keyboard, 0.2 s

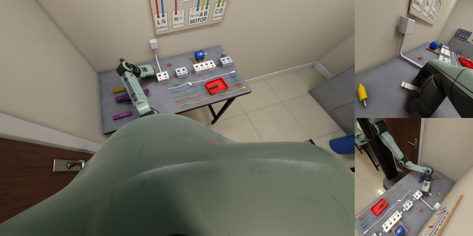R -225 714 659, -10 95 30, 87 -6 49, 5, tips 22 37 128, 24 70 131, 8 53 90, -13 48 80. Base. Camera 1512, 0 92 39, 100 0 0

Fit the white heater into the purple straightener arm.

> x5 thumb 1 3 -1 index 1 -2 -1 middle 0 -1 -3 ring 0 0 -3
